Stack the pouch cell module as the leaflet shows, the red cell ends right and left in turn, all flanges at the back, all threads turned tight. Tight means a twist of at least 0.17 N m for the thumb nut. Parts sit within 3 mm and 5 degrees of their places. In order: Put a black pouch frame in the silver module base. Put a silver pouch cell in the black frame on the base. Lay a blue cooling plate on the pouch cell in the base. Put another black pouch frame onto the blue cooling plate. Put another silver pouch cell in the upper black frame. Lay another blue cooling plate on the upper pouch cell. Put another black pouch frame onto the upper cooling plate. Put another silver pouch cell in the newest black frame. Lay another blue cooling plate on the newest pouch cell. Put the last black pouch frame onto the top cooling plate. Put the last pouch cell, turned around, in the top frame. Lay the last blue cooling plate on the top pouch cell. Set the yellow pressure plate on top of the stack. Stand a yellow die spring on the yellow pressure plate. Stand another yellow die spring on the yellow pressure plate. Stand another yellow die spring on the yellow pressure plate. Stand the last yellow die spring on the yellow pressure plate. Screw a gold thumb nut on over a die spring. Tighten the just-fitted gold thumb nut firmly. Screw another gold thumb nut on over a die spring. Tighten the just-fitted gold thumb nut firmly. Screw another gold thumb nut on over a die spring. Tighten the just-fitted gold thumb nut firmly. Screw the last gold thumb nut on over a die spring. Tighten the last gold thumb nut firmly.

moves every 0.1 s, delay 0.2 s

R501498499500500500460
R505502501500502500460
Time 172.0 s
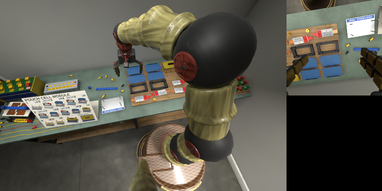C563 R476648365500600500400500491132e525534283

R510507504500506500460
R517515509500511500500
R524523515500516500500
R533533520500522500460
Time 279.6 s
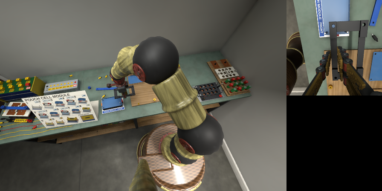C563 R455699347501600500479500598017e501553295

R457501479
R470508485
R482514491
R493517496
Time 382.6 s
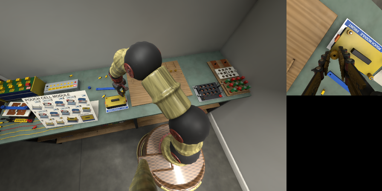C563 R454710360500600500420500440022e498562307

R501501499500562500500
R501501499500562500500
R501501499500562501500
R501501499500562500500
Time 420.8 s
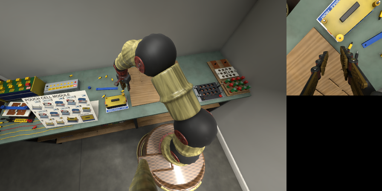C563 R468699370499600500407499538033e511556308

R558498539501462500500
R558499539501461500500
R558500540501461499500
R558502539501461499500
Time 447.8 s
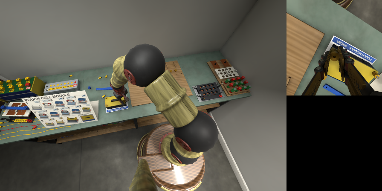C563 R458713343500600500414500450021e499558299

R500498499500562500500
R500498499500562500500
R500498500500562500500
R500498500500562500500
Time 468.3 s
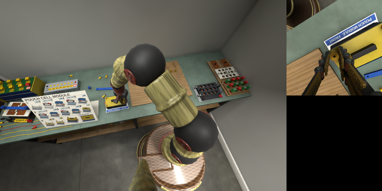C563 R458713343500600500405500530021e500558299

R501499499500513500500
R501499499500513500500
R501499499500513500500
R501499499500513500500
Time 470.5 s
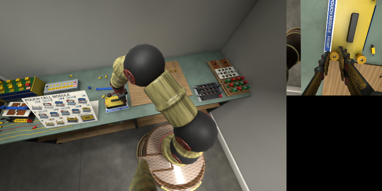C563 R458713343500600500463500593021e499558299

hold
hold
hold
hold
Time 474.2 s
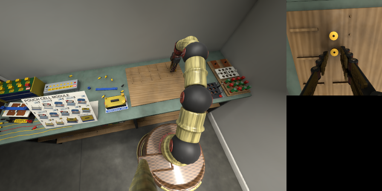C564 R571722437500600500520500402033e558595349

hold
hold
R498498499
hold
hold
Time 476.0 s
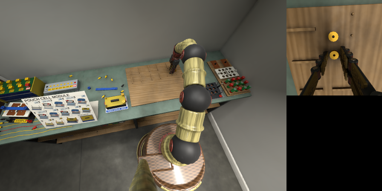C563 R571729436500600500520500402033e558599350

hold
hold
R500498499501500500492
hold
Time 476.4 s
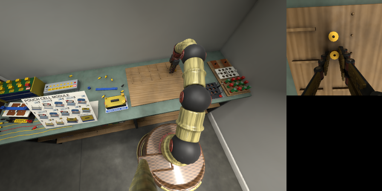C564 R571729436500600500520500402023e558599350

hold
R500498499500500500504
hold
hold
R499498498
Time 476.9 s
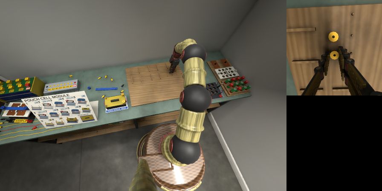C563 R571729436500600500520500402022e558599350

hold
hold
hold
R500490499
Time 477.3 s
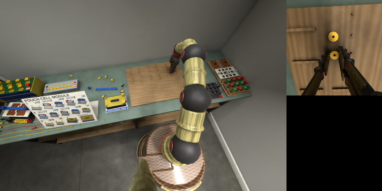C563 R571729436500600500520501402022e558599350

R499481499
R495470497500498500500
R487466492500496500500
R473468484500491500500
R460474477499486500500
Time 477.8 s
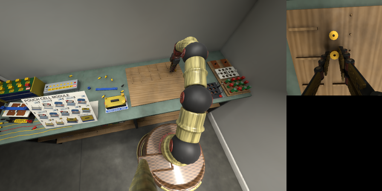C564 R569721435500600501522501402022e556591347

R449477471499482500500
R443475469499479500500
R440475466499478500500
R440476466500479500500
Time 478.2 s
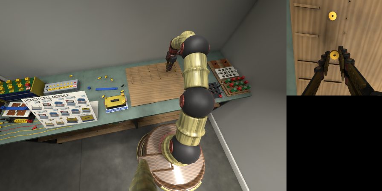C563 R553710426500600501542501409022e546577339

R440479465499479501500
R439482466499478501500
R438487465499477501500
R438491465499477500500
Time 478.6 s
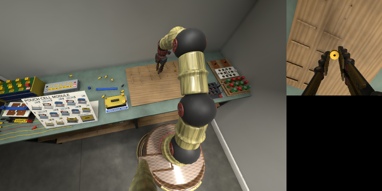C563 R528701413500600501568500426022e534566329

R438495465499478501500
R438497465500478501500
R438498465500477501500
R438498464499477501500
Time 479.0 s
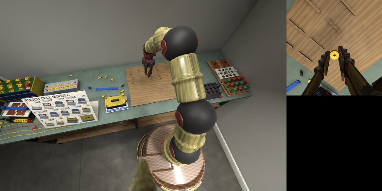C563 R502699399500600500588500452022e522560320

R438499464499478501500
R439499465500478501500
R438499465500477501500
R438498465499477501500
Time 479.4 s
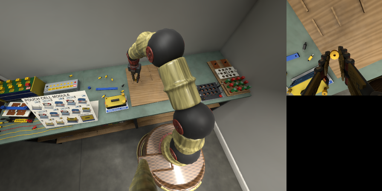C563 R476699384501600501598499483022e510559313

R438499465499477501500
R438499465499478501500
R438498464500478501500
R439498465500478501500
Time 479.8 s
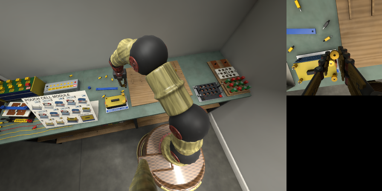C563 R450699370501600500599499516022e498561307

R444499468500479501500
R452501473499482501500
R466507480499487501500
R478514488500492501500
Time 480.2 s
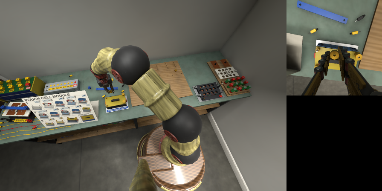C563 R426699357501600501589499545022e486564302

R490517494
R497515498500499501500
R501508499
hold
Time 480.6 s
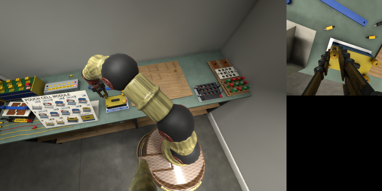C563 R418705352501600500584499554022e481569302

R501499499
hold
hold
hold
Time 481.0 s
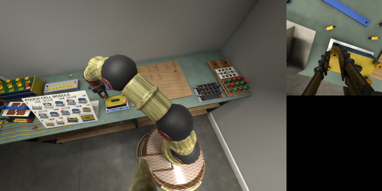C563 R418707352500600500584500554022e481569302

R502497499
R503497499
hold
hold
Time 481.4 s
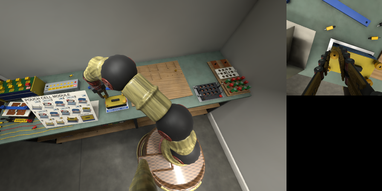C563 R418707352500600500584500554022e481569302

hold
R501499500
R501501500
R501502500
R501503499
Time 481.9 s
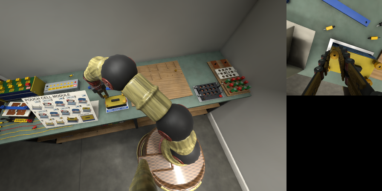C563 R418707353500600500584500554022e481570302

R501503499
R501503499
R501502499
R502502499
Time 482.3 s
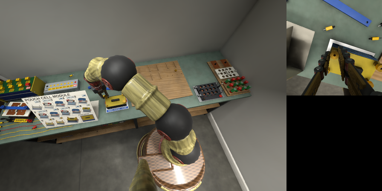C563 R418709353500600500584500554022e480571303

R502501499
hold
hold
R502501499
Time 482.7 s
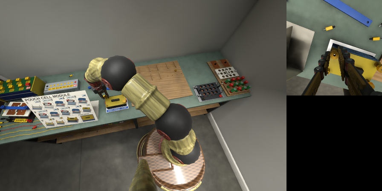C563 R418710353500600500584500554022e480571303

R502501499500504500500
R501501499500524500500
R501501499500545500500
R501501499500556500500
R501501500500559500500
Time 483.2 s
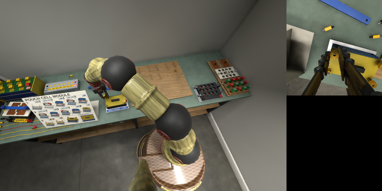C563 R418710353500600500594500534022e480571303

R501501500500560500500
R502501500500560500500
R502501500500560500500
R502501500500559500500
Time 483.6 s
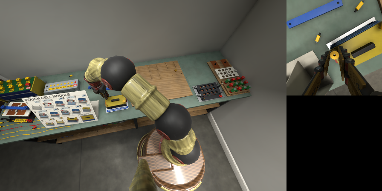C563 R417710353500600500588500452022e479572304

R502501499500559500500
R502501499500560500500
R502501499500560500500
R502501499500559500500
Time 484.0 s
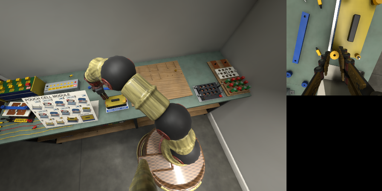C563 R418710353500600500522500403022e480572304

R502501499500559500500
R502501499500560500500
R502501499500560500500
R502501499500560500500
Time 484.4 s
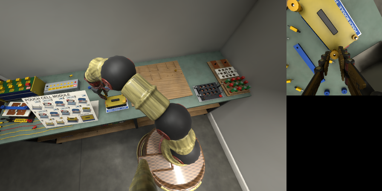C563 R418710353500600500441500419022e480572304

R502501499500560500500
R502501499500559500500
R502501499500559500500
R502502499500556500510
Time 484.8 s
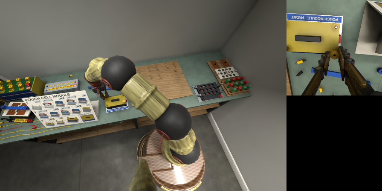C563 R418710353500600500400500491022e480572304

R501501499500536500509
R501501499500514500500
R501501499500503500500
hold
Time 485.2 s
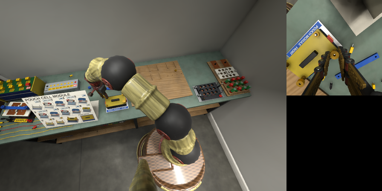C563 R418710353500600500414500551023e480572304

R502498499
R502498499501496500500
R502498499501476500500
R501498499500454500500
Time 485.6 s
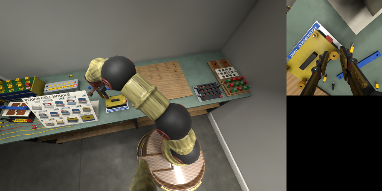C563 R418711353500600500415500552031e480572303

R501499499500442500500
R501499499500440500500
R501499499500440500500
R501499499500440500500
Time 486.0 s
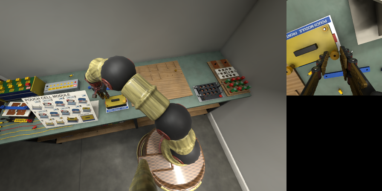C563 R418711353500600500401500489031e480572303

R501499499500440500500
R501499499500440500500
R501499499500440500500
R501499499500440500500
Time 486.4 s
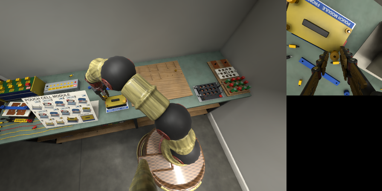C563 R418712353500600500444500417031e480572303

R501499499500440500500
R501499499500440500500
R501499499500440500500
R501499499500440500500
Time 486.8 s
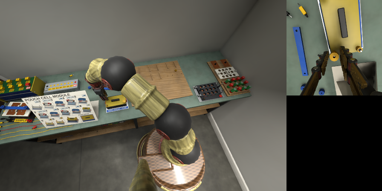C563 R418712353500600500527500404031e480572304

R501499499500440501500
R501499499500440501500
R501499499500440500500
R501499500500440500500
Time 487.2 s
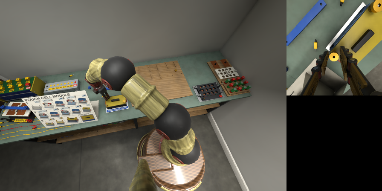C563 R418712353500600500591500459031e480572304

R501499499500440500500
R501499499500444500500
R501498499501464501500
R501498499500486501500
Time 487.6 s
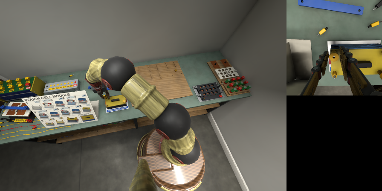C563 R418713353500600500591500542031e479573304

hold
hold
hold
R500497499
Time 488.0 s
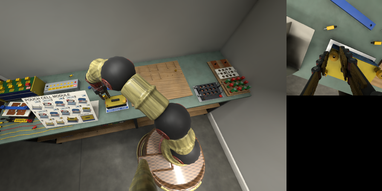C563 R418713353500600500579500561031e479573304

R500496499
R500496499501500500486
R501497499
R501498499500500500500
